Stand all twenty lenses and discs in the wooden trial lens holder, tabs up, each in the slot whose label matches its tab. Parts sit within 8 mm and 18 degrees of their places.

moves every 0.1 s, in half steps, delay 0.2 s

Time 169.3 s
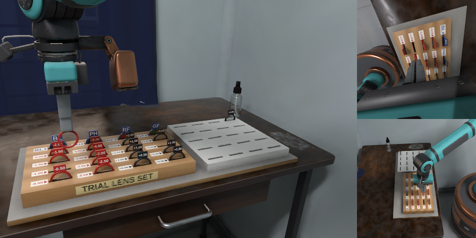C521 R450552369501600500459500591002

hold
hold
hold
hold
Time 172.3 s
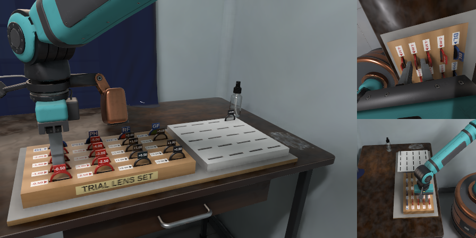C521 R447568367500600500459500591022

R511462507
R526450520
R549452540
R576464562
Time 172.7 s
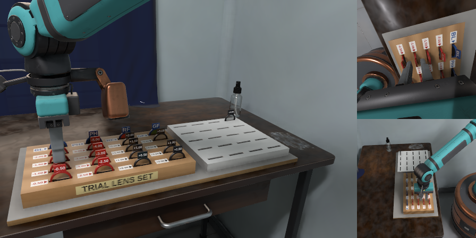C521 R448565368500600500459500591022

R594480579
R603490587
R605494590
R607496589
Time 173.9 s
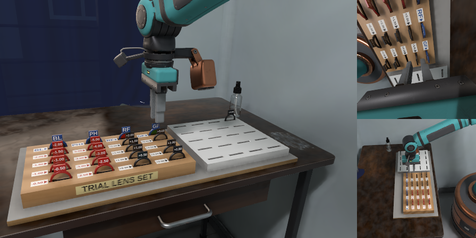C521 R496559410499600499459500591022

R605498590
R605498590
R607498592
R607498592
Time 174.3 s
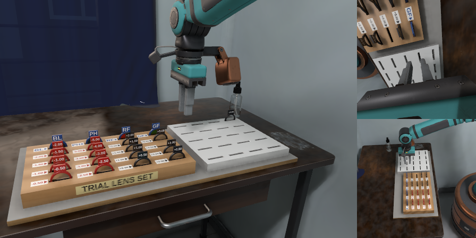C521 R511559423499600499459500591022

R605500590
R604500589
R598502584
R589506575
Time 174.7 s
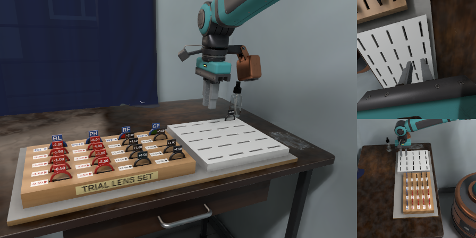C521 R529559439499600499459500591022

R572512560
R554516547
R536516530
R519512518
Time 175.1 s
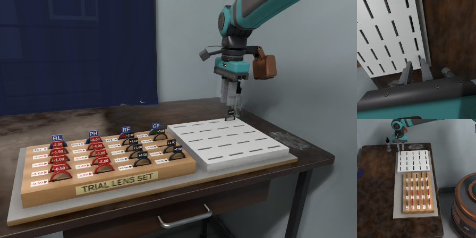C521 R543561451500600499459500591022

R509506505
R503502500
hold
hold
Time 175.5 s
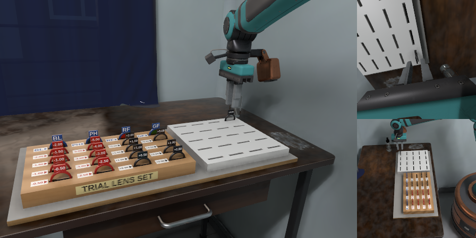C521 R547563454500600500459500591022

hold
hold
R498496497
hold
R498496497
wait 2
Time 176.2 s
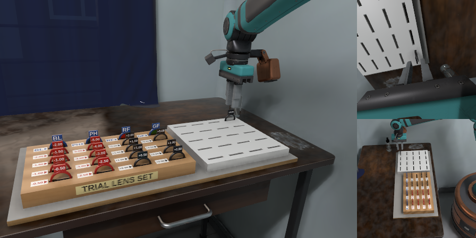C521 R546563454500600500459500591022

R499518498
R499536498
R499540498
R499528498500500500478
hold
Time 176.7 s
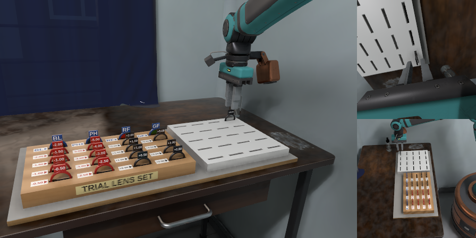C521 R546566454500600500459500591022

hold
hold
R500486497
R499468496
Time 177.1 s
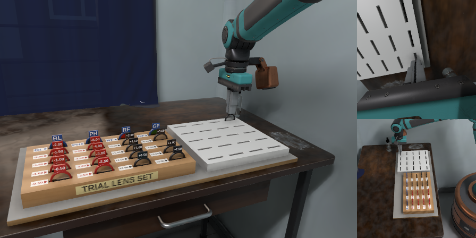C521 R546569454500600500459500591002

R495440494
R489418486
R468414462
R444420434
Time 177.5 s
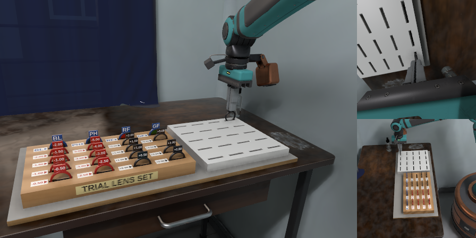C521 R546565454500600500459500591002

R422444409
R408466397
R403484391
R401492389
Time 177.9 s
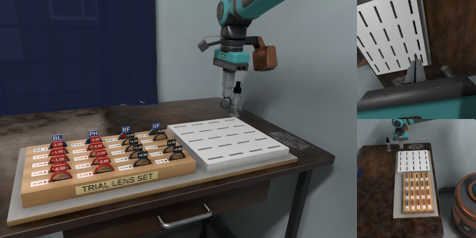C521 R539553445500600500459500591002

R403496388
R403498388
R403500388
R404500389
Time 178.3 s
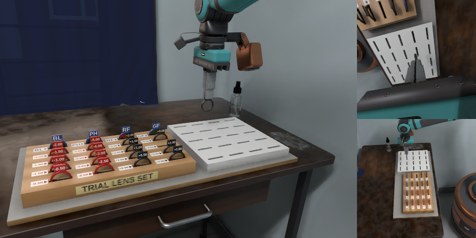C521 R522551428501600500459500591002

R413502401
R425502414
R442506431
R455508449
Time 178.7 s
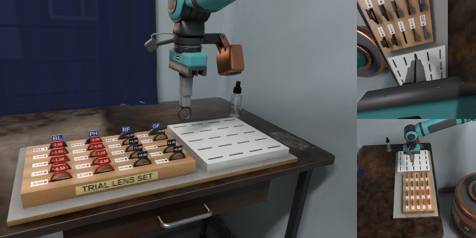C521 R507551410501600500459500591002

R471508466
R485508481
hold
hold
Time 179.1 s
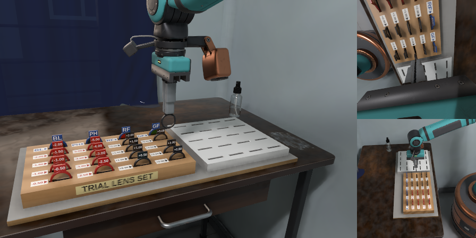C521 R498552400500600500459500591002

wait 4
R503498500
hold
hold
hold
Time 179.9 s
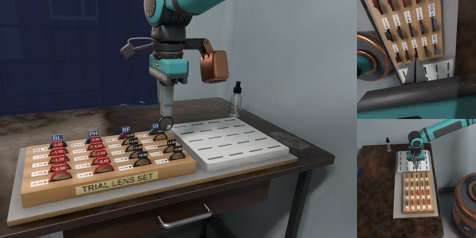C521 R497553399500600500459500591002

R502518499
R502538499
R502552499
R500552500
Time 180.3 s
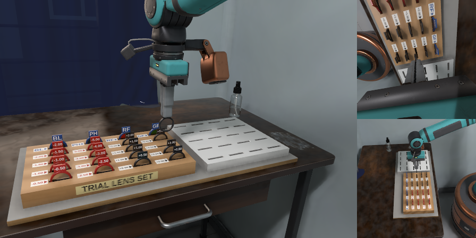C521 R498556399500600500459500591002

R500546497
R500540497
R500532497
R502528499
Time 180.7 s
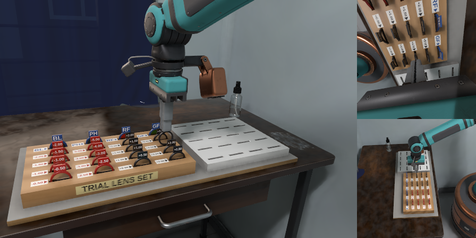C521 R498563399500600500459500591002

R502516499
R502506499
hold
hold
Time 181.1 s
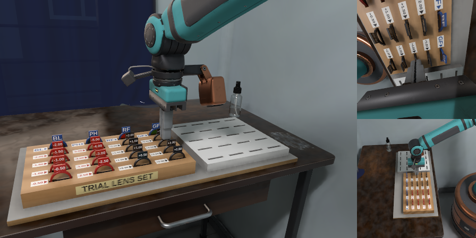C521 R498568399500600500459500591002

R502502499500500500520
hold
hold
hold
R502490499
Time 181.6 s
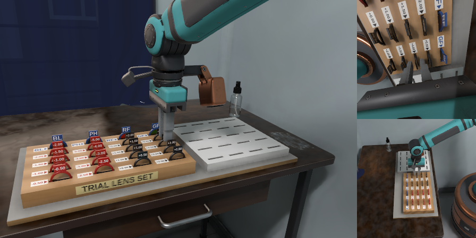C521 R498568399500600500459500591022

R502480499
R502464499
R502448499
R502428499
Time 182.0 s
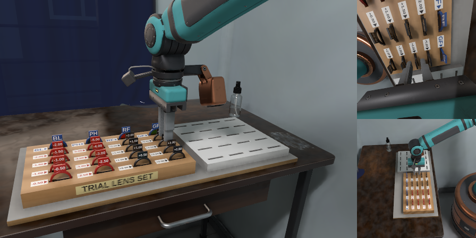C521 R498567399500600500459500591022

R500412500
R500404497
R500406497
R500416497
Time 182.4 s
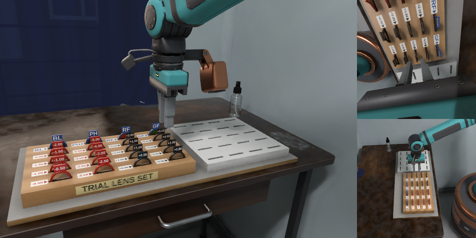C521 R498557399500600500459500591022

R502430499
R502446499
R502462499
R502476499
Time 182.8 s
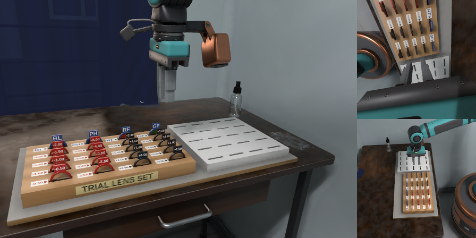C521 R498543399500600500459500591022

hold
hold
hold
hold
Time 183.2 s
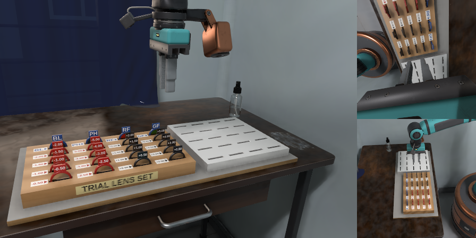C521 R498538399500600500459500591022

hold
hold
hold
hold
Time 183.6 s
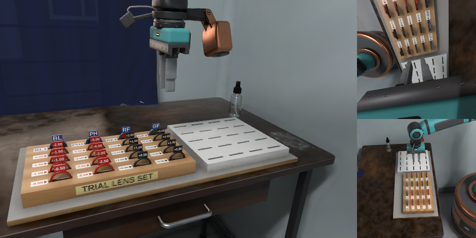C521 R498538399500600500459500591022

hold
hold
hold
hold
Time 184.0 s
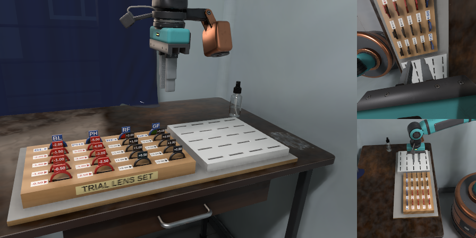C521 R498538399500600500459500591022

done
